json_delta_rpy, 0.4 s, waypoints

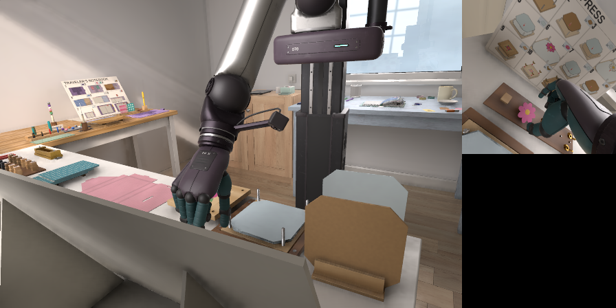R 641 -30 66, 0 0 -100, 100 0 0, 41, tips 15 8 124, 15 85 125, 7 43 74, -10 40 66, -22 39 59. Base. Camera 974 199 331, -83 -46 -31, -46 88 -6

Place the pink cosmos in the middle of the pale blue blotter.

{"arm": {"position": {"x": -0.4, "y": 0.8, "z": -44.1}, "thumb": {"thumb_x": 0.0, "thumb_y": 0.1, "thumb_z": 0.0}, "index": {"index_x": 0.0, "index_y": -0.1, "index_z": 0.0}, "middle": {"middle_x": 0.0, "middle_y": 0.0, "middle_z": 0.1}, "ring": {"ring_x": -0.1, "ring_y": 0.2, "ring_z": -0.7}, "little": {"little_x": 0.2, "little_y": 0.0, "little_z": 0.1}}, "base": {"forward": 0.0, "left": 0.2, "turn_left": 0.0}}
